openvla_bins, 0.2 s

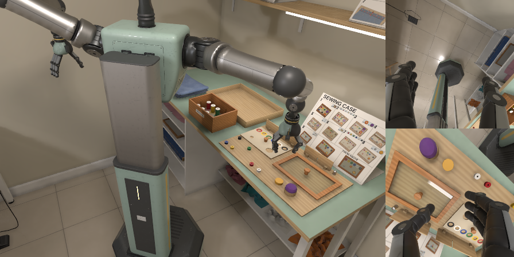R 428 93 1246, 1 83 55, -94 -17 28, 60, tips 0 -40 145, 23 38 146, 0 38 147, -23 38 146. L -650 -310 1407, -2 82 57, 65 -42 63, 126, tips 0 76 145, 23 -74 147, 0 -74 147, -23 -74 147. Base. Camera 917, 2 -83 -56

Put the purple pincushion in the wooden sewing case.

130 151 99 129 105 116 121 128 128 128 128 128 128 128 128 128 128 128 128 128 128 128 128 128 128 255 128 128 128 128 128 128 128 128 128 128 128 128 128 128 128
